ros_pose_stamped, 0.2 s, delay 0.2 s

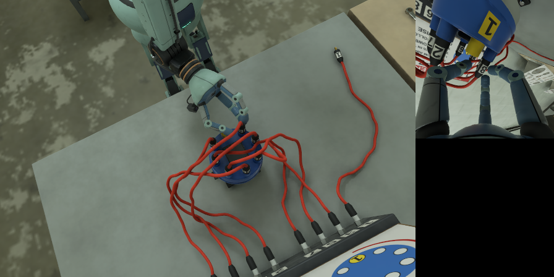R 531 -7 160, 93 28 -22, -29 96 -1, 26, tips 0 -35 147, 11 8 147, -11 8 146. Base. Camera 762 -129 784, -34 5 -94, 44 89 -11
pose: {position: {x: 0.5313, y: -0.0074, z: 0.1600}, orientation: {x: -0.118, y: 0.771, z: 0.087, w: 0.620}}
gripper: {position: 0.0260}
thumb: {thumb_x: 0.0000, thumb_y: -0.0350, thumb_z: 0.1468}
index: {index_x: 0.0114, index_y: 0.0083, index_z: 0.1467}
middle: {middle_x: -0.0113, middle_y: 0.0079, middle_z: 0.1464}
base: {forward: 0.0000, left: 0.0000, turn_left: 0.000}

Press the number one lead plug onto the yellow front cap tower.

pose: {position: {x: 0.5130, y: 0.0020, z: 0.1684}, orientation: {x: -0.098, y: 0.816, z: 0.083, w: 0.564}}
gripper: {position: 0.0279}
thumb: {thumb_x: 0.0000, thumb_y: -0.0349, thumb_z: 0.1466}
index: {index_x: 0.0121, index_y: 0.0083, index_z: 0.1467}
middle: {middle_x: -0.0142, middle_y: 0.0074, middle_z: 0.1464}
base: {forward: 0.0001, left: 0.0000, turn_left: 0.000}
